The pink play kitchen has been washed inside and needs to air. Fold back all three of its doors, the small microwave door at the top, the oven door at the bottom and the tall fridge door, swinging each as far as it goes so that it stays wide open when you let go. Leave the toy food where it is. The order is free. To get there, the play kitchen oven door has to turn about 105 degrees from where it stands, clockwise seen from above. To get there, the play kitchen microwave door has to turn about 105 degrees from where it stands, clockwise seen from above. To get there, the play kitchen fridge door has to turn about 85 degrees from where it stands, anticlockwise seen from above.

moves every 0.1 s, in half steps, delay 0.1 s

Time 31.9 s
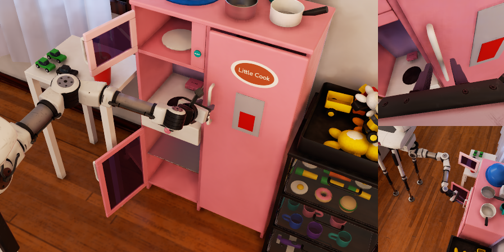C544 R519761544550541576584500445040e401724513

R510510516
R504504505
hold
R499500498500500500460
hold
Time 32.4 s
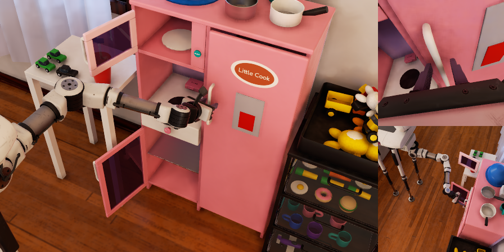C544 R522763548551541576583500445040e403725513

hold
hold
hold
hold
R501500497
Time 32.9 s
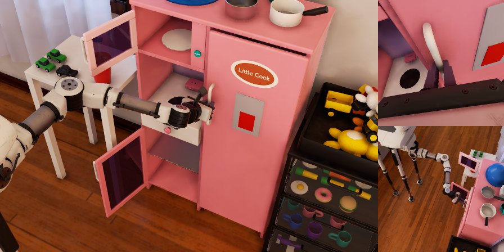C544 R522763548550541576584499445012e403725513

R499500490
R495500479501500502500
R489500462501498502500
R485500446499496503500
R483500427499496504500
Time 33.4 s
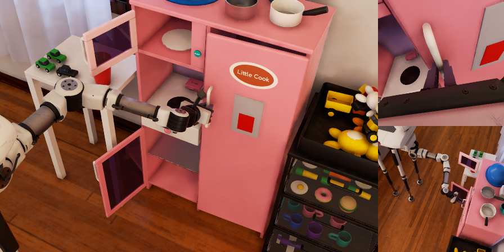C544 R520763543549540577585499447012e403726513

R485500414499496504500
R488500405499496504500
R495500400498496505500
R502500398498496505500
R508498396499496504500
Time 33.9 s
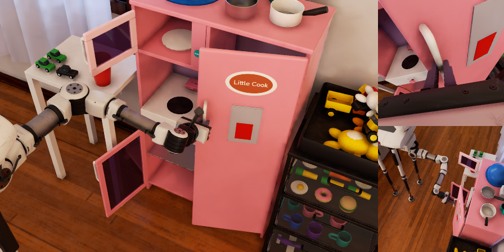C544 R516763520543542580588499453012e407728510

R517498397499498504500
R522498399499498504500
R532498402e568468447
R539498404501500504500e570464440
R544498406501498504500e569482431
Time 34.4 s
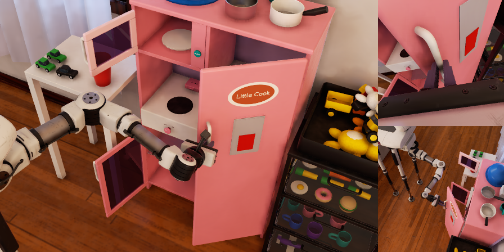C544 R520763494539542582591499458012e422729500

R551498410e569504423
R557498414501500502500e563502421
R561500419
R567500424501500504500
R571500429
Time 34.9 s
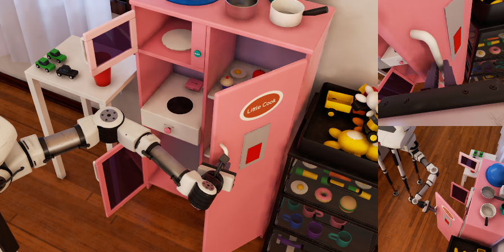C544 R533763471537542583592498460012e439728480

R574500434503500503500e549502392
R576500440e540498389
R577500448
R572500458501504504500
R559500469
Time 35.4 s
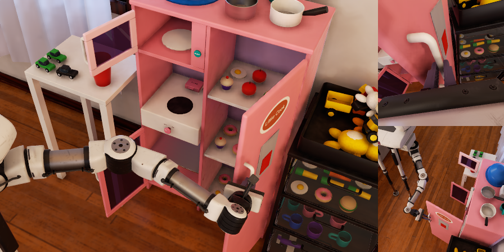C544 R551763454536540584592499462012e451730452

R546500480501504504500
R530500488
R519500493501504504512
hold
hold
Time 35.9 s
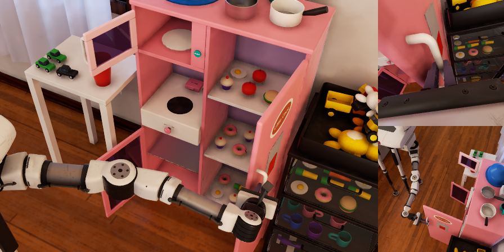C544 R559763450535540585592499462012e453732431

hold
hold
R501500497
R501500497500500500500
hold
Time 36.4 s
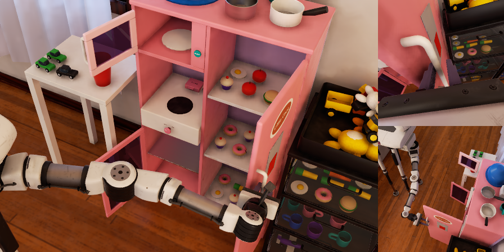C544 R560763450537540584592500460025e453732429

hold
R495500485
R489500470
R482500455
R478500444500500500531
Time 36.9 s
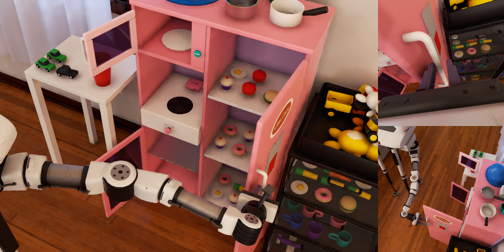C544 R559763446537540584592500460024e454732429

R475500441
R475500447500500500540
R479500457500500500540
R483500464500500500540
R488502470500500500540e499494492
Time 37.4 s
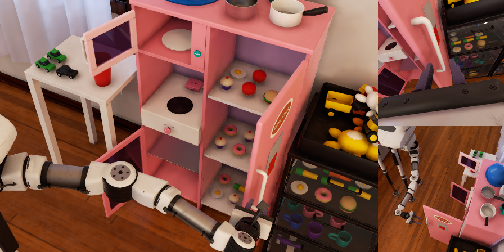C544 R553763433537540584592500460042e453732429

R490502478500500500540
R494498487500500500540
R498498494500500500540
R500500500500498500534
hold
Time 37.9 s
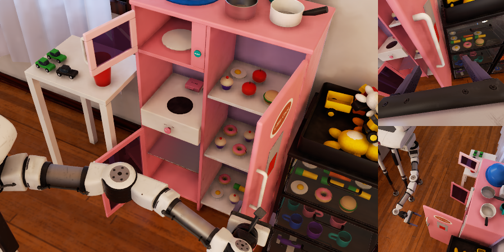C544 R552763429537539584591500460098e454731428

hold
hold
hold
hold
hold
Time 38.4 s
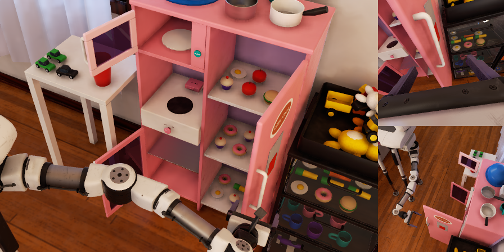C544 R551763429537540584592500460110e453731427

hold
hold
hold
hold
hold
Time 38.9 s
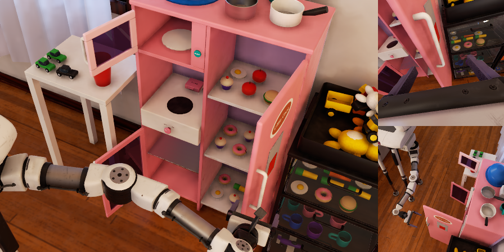C544 R551763429537540584592500460110e453731427

done
